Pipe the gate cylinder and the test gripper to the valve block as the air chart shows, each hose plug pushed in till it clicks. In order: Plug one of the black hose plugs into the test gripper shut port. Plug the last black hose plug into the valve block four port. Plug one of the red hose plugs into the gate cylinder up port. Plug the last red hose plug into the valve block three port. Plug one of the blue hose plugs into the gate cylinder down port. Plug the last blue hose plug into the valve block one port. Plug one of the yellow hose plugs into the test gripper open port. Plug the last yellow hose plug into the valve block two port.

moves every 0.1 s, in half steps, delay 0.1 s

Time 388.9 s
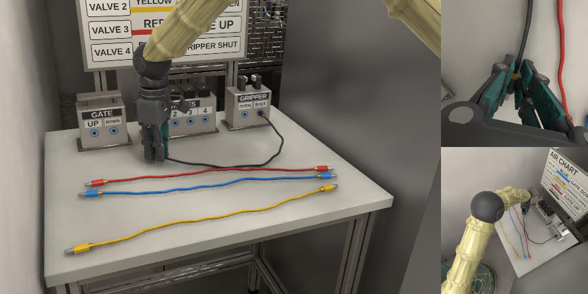C527 R467621477499600500466500406012e541487422

R590498534500552498500
R590498536500554498500
R590500536500554498500
R589496539500552500500
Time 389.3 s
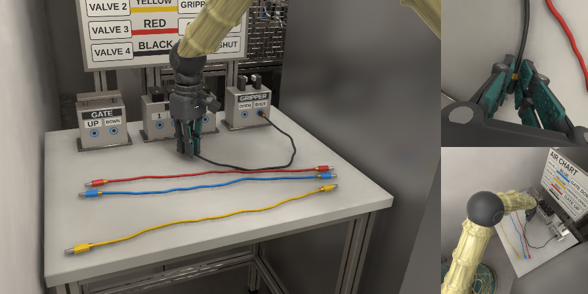C527 R486621485500600500432500427012e547481422

R581490543500552498500
R550472555500548498500
R515460563502542498500
R492466559502524498500
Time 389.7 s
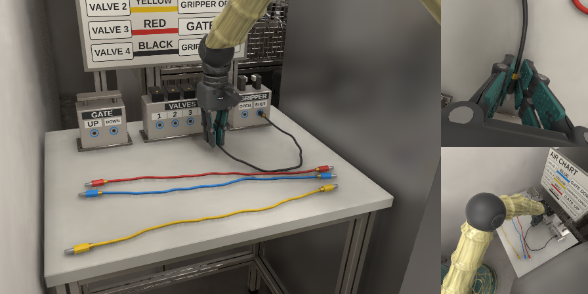C527 R501616496499600500410499457012e552478423

R485482548
R489492529
hold
hold
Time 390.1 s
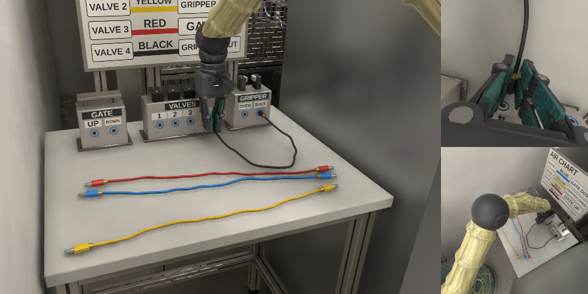C527 R498613505500600500407500464012e550481425

hold
hold
hold
hold
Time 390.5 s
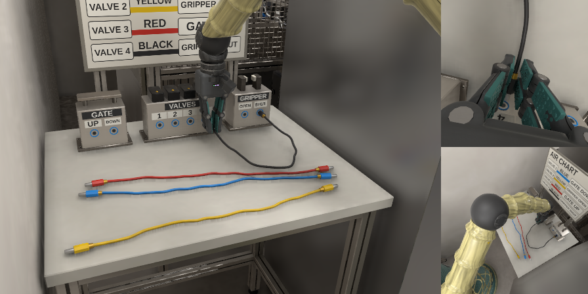C527 R498613505500600500407500463012e550481425

R500500498
hold
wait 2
R497498510
R494498521
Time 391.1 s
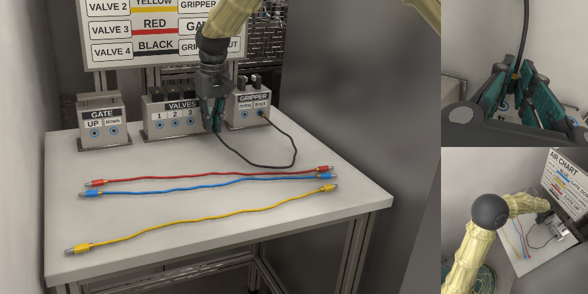C527 R498613505500600500407500463012e550481425

R494500523
R496504517
R495502511
R495500509
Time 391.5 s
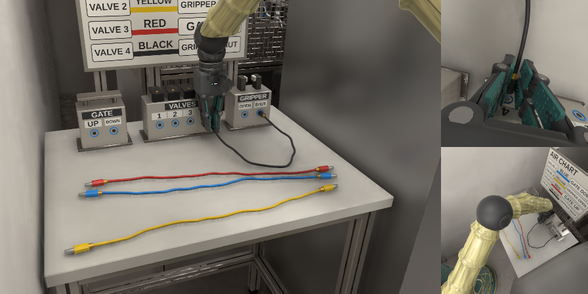C527 R497613509500600500407500463012e550484428

R495500507
hold
hold
R493500513502500502500
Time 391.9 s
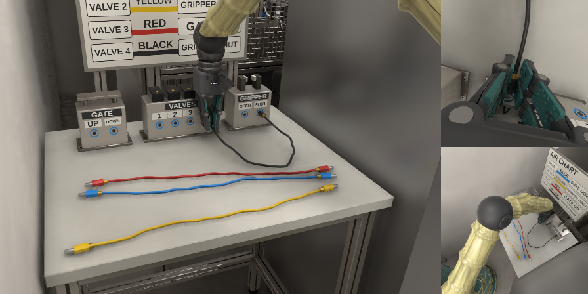C527 R497613510500600500407500464012e549485429

R490500521
R490500521502500502500
R490500521
R492500517
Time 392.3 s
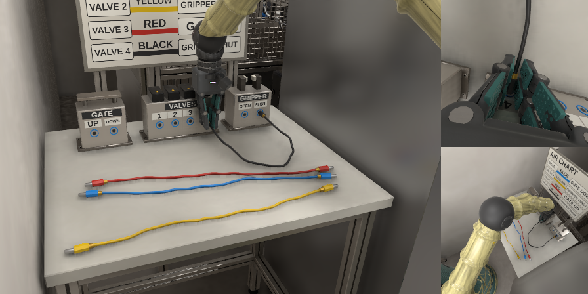C527 R496613512500600500407500464012e549486430

R493500513
R496500504502500502500e495498494
R500500496
R502498496500500500500
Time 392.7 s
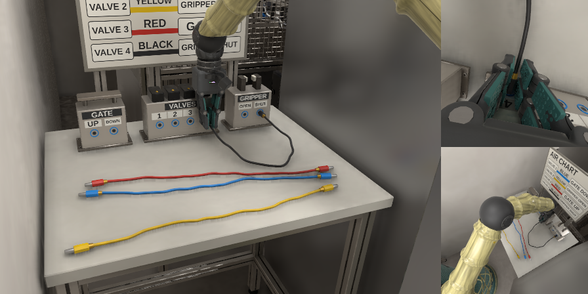C527 R496613512500600500407500464012e549487430

R502498496
hold
hold
R500498496500500500517
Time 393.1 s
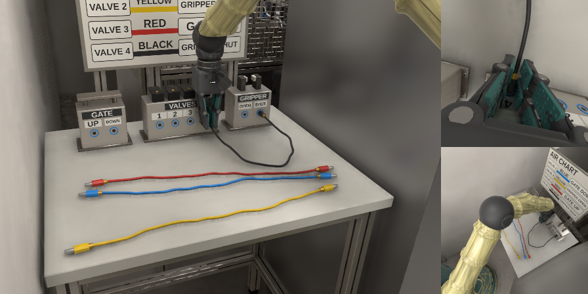C527 R496613512500600500407500464012e549486429

hold
hold
R502500498
hold
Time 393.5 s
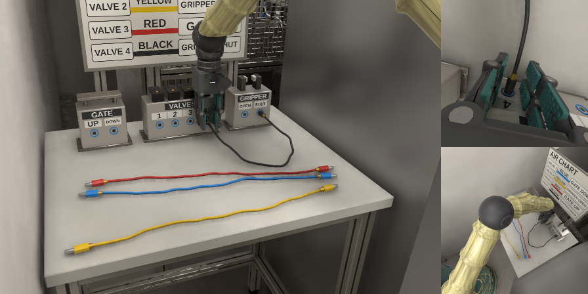C527 R496613512500600500407500464030e549486429

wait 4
R500498498
R500496498
hold
hold
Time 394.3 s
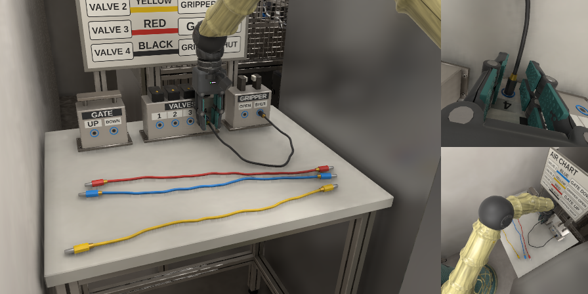C527 R496613512500600500407500464030e549486429

R500500500
R500496498
R499472488500496500500
R491448473500490500516
R473446451500472500500
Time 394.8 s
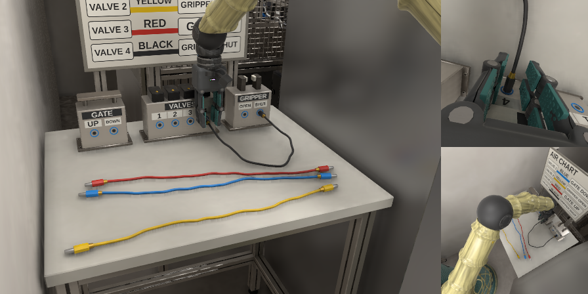C527 R496609510500600500407500462030e549484428

R450458433500454500500
R434478427500446500500
R428494425500444500500
R427500423500444500500
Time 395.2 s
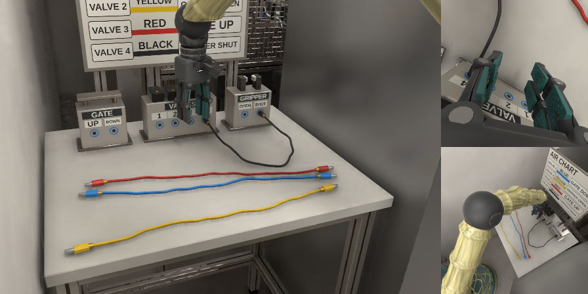C527 R484602496500600500426500433046e551478421

R428500425500446500500
R428500425498444500500
R428502425498444500500
R428502427500444500500
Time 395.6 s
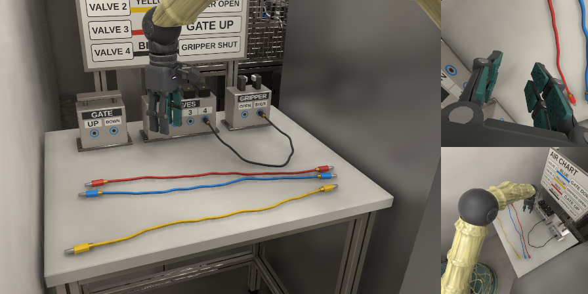C527 R468602480500600500460500408046e547478417

R426500426500444502500
R428500425498446502500
R428502427498446500500
R430508429500446500500
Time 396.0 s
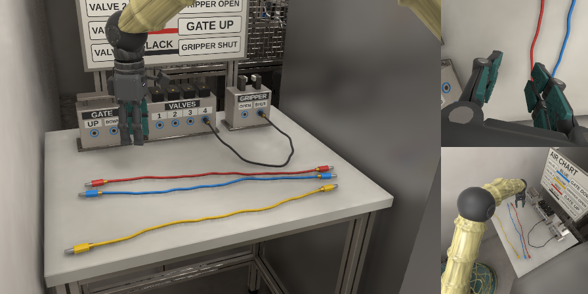C527 R453603463500600500501500400046e543481415

R432516433500448502500e468526485
R452532449498462502500
R470542469498478500500
R489532487500490500500
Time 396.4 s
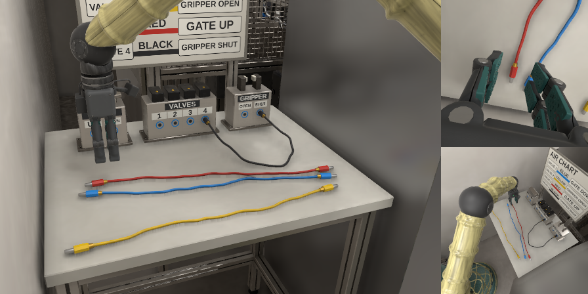C527 R440608451500600500534500406046e536487412

R496510496500498502500
hold
hold
R500528500500498500479
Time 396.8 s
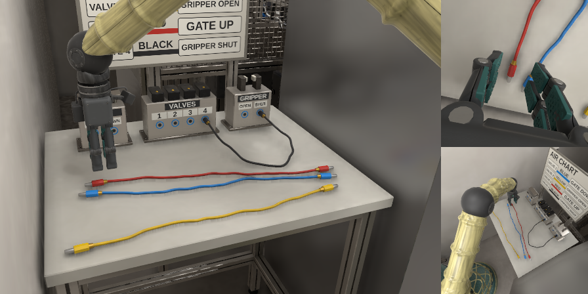C527 R439610450500600500536500407046e534489412

R498554498500496500500
R498560496500496500500
R498546498
R500532498
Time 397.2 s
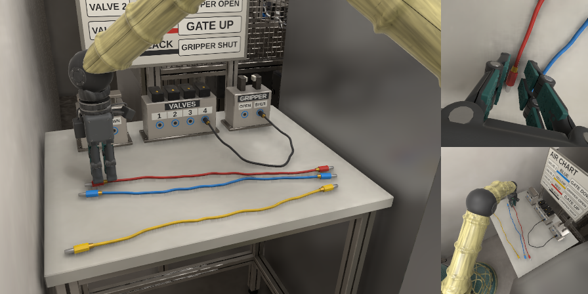C527 R438621449500600500538500408025e531493414

R500520500
R500510500
hold
hold
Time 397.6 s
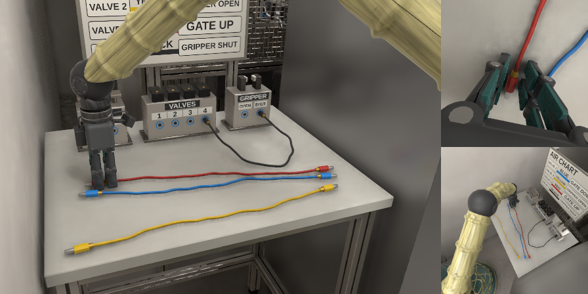C527 R438624449500600500539500408024e530496414

R500504500500498500475
hold
hold
hold
hold
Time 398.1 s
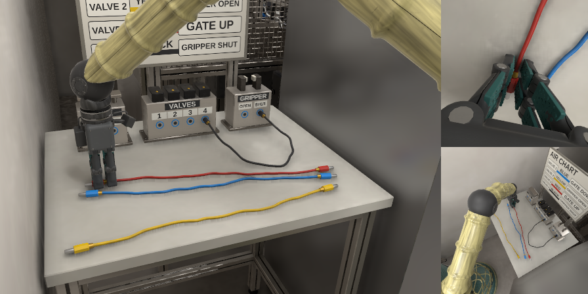C527 R438624449500600500539500408012e530496414

hold
R500478500500508500500
R500454500500518500500
R500444500500534500500
R500452500500546498500
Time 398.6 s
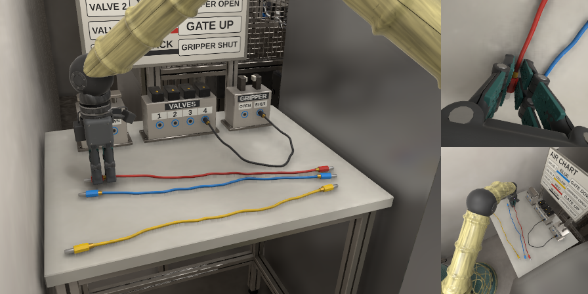C527 R438620449500600500533500406012e531493413

R496460504500550498500
R495462511500550500500
R494464517500552500500
R492468521500552500500
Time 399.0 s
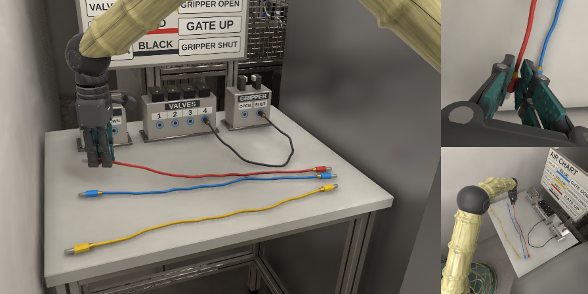C527 R438610451500600500497500400012e531489407

R487480528500550500500
R485488532500550500500
R486494536500552498500
R484498536500552500500
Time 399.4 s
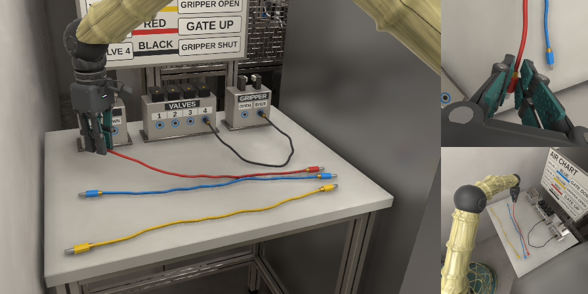C527 R435605456500600500459500409012e528491404

R484504536502550500500
R486510536502550500500
R488516534500552500500
R487520532500550500500
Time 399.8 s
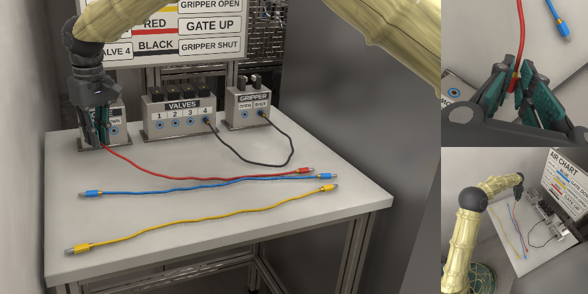C527 R432606464500600500428500431012e523498404

R488524534502546500500
R486524536502540500500
R484520540500526502500
R484514542
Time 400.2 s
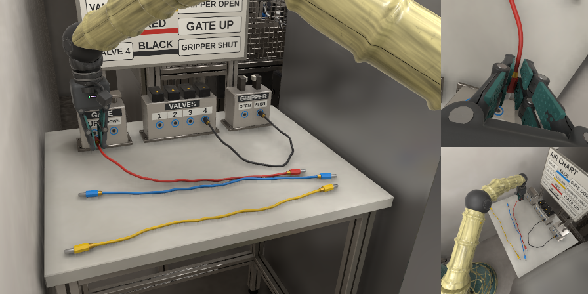C527 R429611472501600500408501460012e518507406

R491506529
hold
hold
R502498496
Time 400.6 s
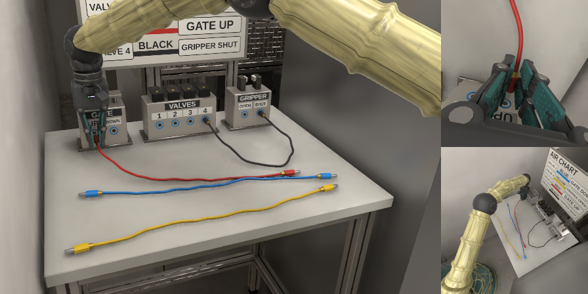C527 R427613478500600500407500464012e517513411

hold
hold
hold
hold
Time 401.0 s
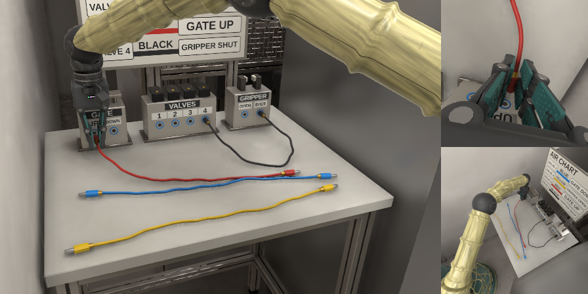C527 R427613478500600500407500464012e517513411

hold
hold
R495498509
R492498517
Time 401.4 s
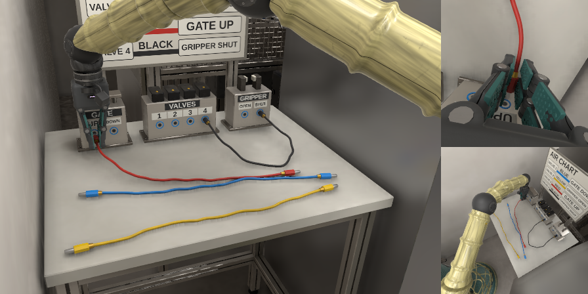C527 R427613478500600500407500464012e517513411

R494502519
R496506515
R495502513
R495500511
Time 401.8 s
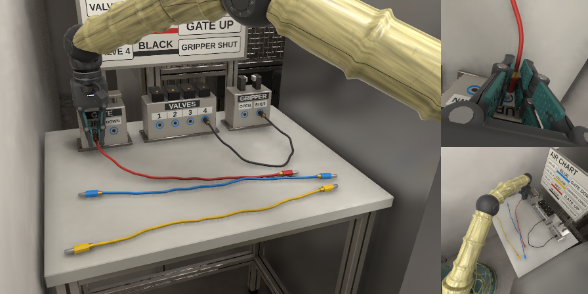C527 R425613482500600500407500464012e517517413

R495500509
hold
hold
hold
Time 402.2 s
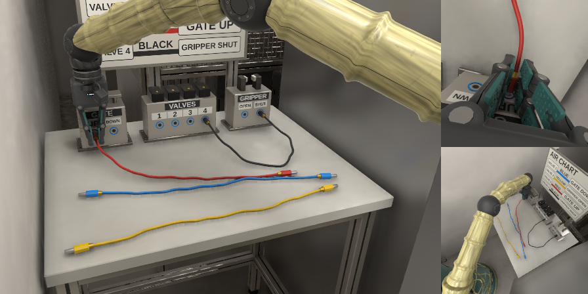C527 R425613483500600500407500464012e517519415

hold
R495500509502500500500
R492500517
R492500521502498502500
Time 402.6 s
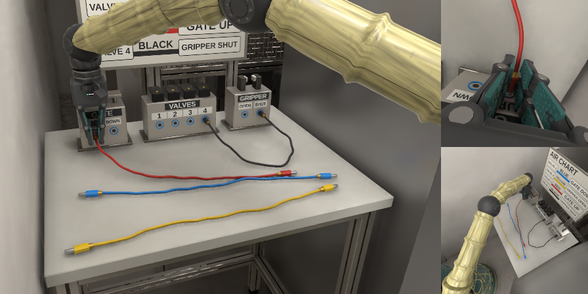C527 R425613483500600500407501464012e517519415

R490500523
hold
R493500513
R496500504
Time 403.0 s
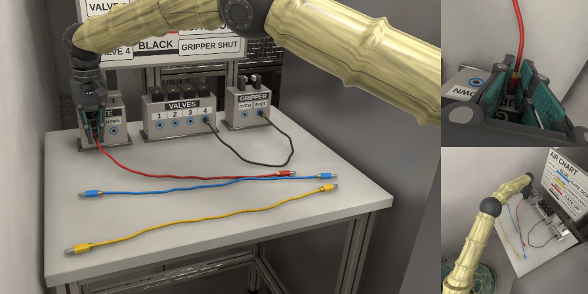C527 R424613485501600499407500464012e516522417

R500500498502500502500
R500500496
R500500496500500500500
hold
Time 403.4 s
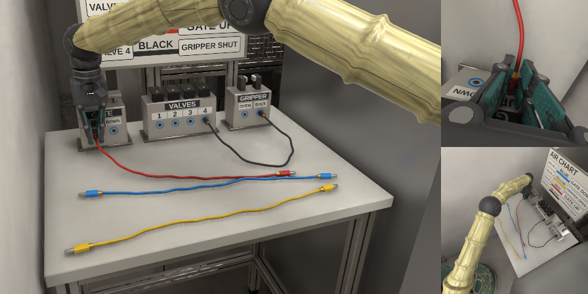C527 R424614485500600500407500464012e517520416

hold
R500500496500500500517
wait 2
R500498498
R502498502
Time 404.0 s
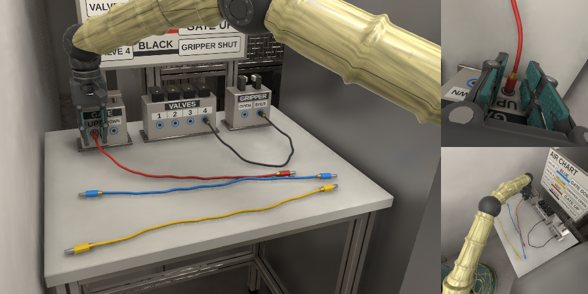C527 R424614484500600500407500464029e516520415

hold
hold
hold
R507472491500502500500
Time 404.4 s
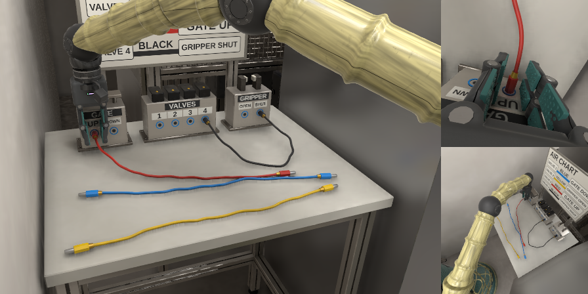C527 R424614484500600500407500464029e517520416

R522448483500506500516
R554440476500522500500
R584456475500540498500e529402449
R602476477500548498500e532404444
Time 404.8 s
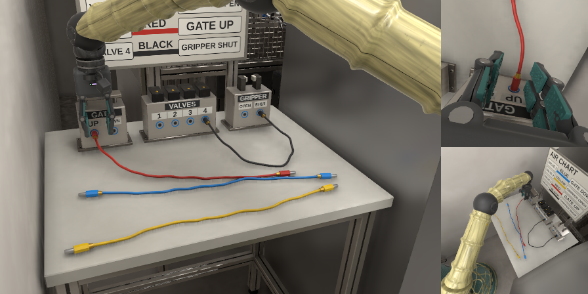C527 R430605481500600500404500471046e520508411

R612492480500550498500e535414450
R617498481500550500500e535424454
R616500479498550500500e533434454
R614500480498550498500e529444457
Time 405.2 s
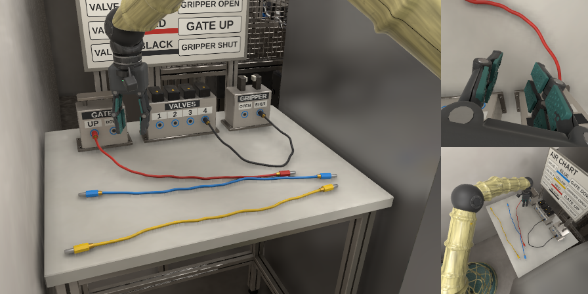C527 R454603477499600501400499508045e528489400

R614500480500552496500
R615500482500552496500
R617500481500550498500
R617500481500550498500
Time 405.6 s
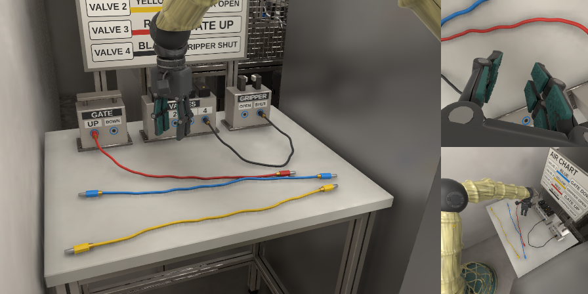C527 R479603473499600501410499544045e534477391

R617500481498550498500
R614502480498550498500
R614502480500550498500
R615500482500550498500
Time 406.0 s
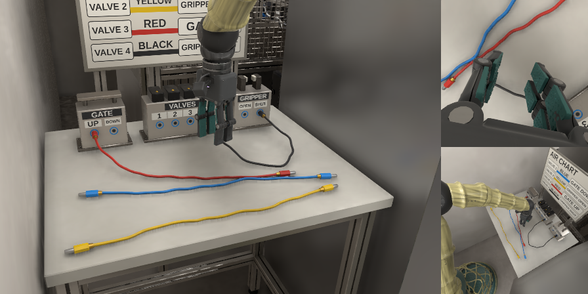C527 R504603469499600500433499574045e541469384

R612502480500550498500e513484472
R607508482500548498500e508490479
R595518484498544498500
R569532490500532498500
